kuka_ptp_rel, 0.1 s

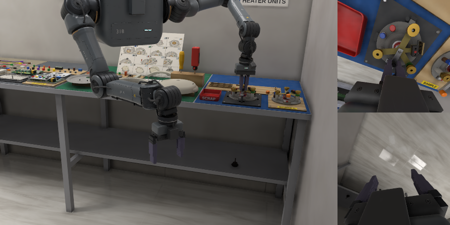R joints 30 -7 -11 69 0 -100 13, 587 -120 -3, 0 0 -100, 0 -100 0, 94. L joints 41 107 -71 122 -59 -4 -104, 239 526 72, 0 0 -100, 51 86 0, 13. Torso joints 536. Base. Camera 1499 -656 531, -81 48 -34, 50 86 2

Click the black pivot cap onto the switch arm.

L: PTP_REL {A1 -0.22, A2 -0.26, A3 -0.31, A4 -0.31, A5 0.44, A6 -0.23, A7 -0.18}
L: GRIP(7.4)
